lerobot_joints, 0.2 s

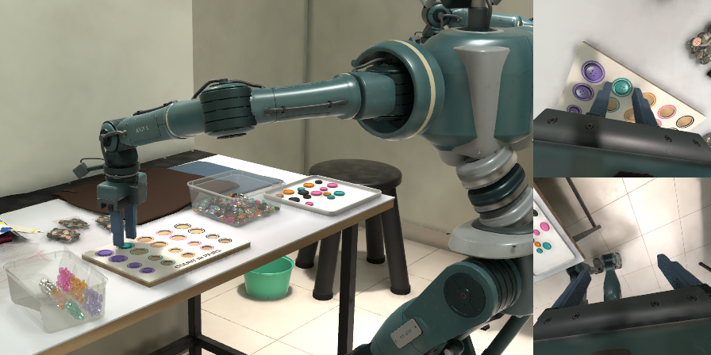R joints 108 73 -92 124 -77 100 -125, 352 -298 221, 0 0 -100, -5 -100 0, 110. L joints 86 77 -105 74 95 -72 23, 426 562 33, 1 -1 -100, 44 -90 1, 35. Torso joints 306. Base. Camera -876 1332 602, 72 -63 -29, -66 -75 1
{"right_j1.pos": 107.7, "right_j2.pos": 72.9, "right_j3.pos": -91.6, "right_j4.pos": 123.9, "right_j5.pos": -76.9, "right_j6.pos": 99.6, "right_j7.pos": -125.1, "right_grip.pos": 100, "left_j1.pos": 86.4, "left_j2.pos": 76.7, "left_j3.pos": -104.6, "left_j4.pos": 73.9, "left_j5.pos": 94.7, "left_j6.pos": -72.0, "left_j7.pos": 22.7, "left_grip.pos": 32, "t1.pos": 306.0, "forward.pos": 0.0, "left.pos": 0.0, "turn_left.pos": 0.0}

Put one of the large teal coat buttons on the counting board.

{"right_j1.pos": 107.8, "right_j2.pos": 72.9, "right_j3.pos": -91.6, "right_j4.pos": 123.9, "right_j5.pos": -76.9, "right_j6.pos": 99.6, "right_j7.pos": -125.1, "right_grip.pos": 100, "left_j1.pos": 88.9, "left_j2.pos": 80.3, "left_j3.pos": -103.2, "left_j4.pos": 81.8, "left_j5.pos": 92.2, "left_j6.pos": -75.4, "left_j7.pos": 28.2, "left_grip.pos": 32, "t1.pos": 306.0, "forward.pos": -0.2, "left.pos": 0.0, "turn_left.pos": 0.0}
